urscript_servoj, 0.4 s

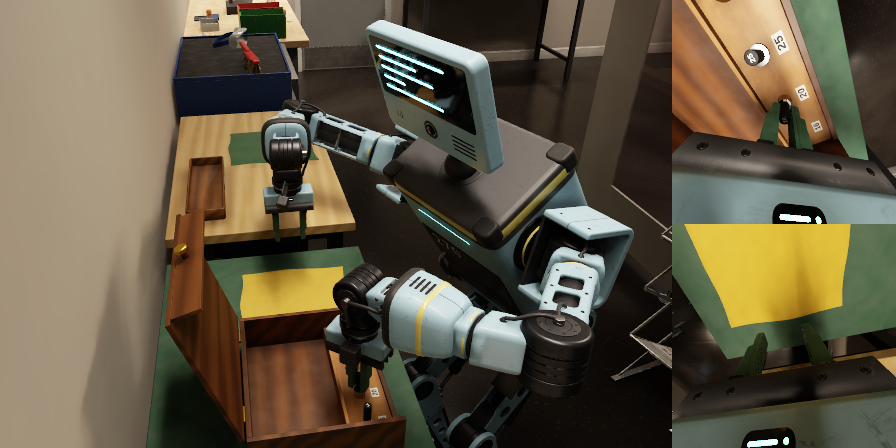R joints 143 63 -93 126 -75 96 -6, 410 -276 118, -1 0 -100, 94 -35 0, 49. L joints 136 40 -98 108 99 -87 97, 496 170 65, -1 0 -100, -50 87 0, 13. Torso joints 298. Base. Camera 932 839 871, -43 -74 -51, -86 50 0
servoj([2.4876, 1.1020, -1.6252, 2.2037, -1.3099, 1.6777, -0.1003]) # right
rq_move(141) # right
servoj([2.3723, 0.6955, -1.7098, 1.8851, 1.7288, -1.5156, 1.6980]) # left
rq_move(224) # left
set_torso([0.298])
set_base([0.000, 0.000, 0.0000])

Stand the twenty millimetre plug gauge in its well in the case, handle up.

servoj([2.3576, 0.6965, -1.7153, 1.8882, 1.7134, -1.5036, 1.6995]) # left
rq_move(254) # left
set_base([0.000, 0.000, 0.0001])
